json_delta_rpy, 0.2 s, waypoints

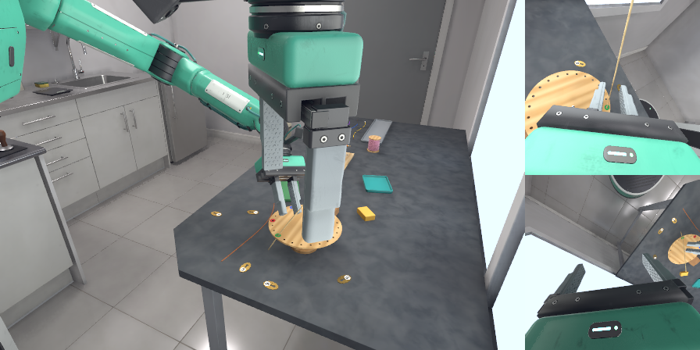R 489 -333 401, 0 0 -100, 0 100 0, 110. L 605 9 146, 0 -73 -69, -96 -19 21, 27. Base. Camera 410 -565 533, 20 87 -45, 97 -24 -2

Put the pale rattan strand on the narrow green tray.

{"right": {"position": {"x": 0.0, "y": -0.2, "z": 0.0}, "rotation": {"roll": 0.0, "pitch": -0.1, "yaw": 0.0}}, "left": {"position": {"x": 0.2, "y": -8.8, "z": -9.1}, "rotation": {"roll": 0.0, "pitch": 0.1, "yaw": 0.0}, "grip": 0.18}, "base": {"forward": 0.1, "left": 0.0, "turn_left": 0.0}}
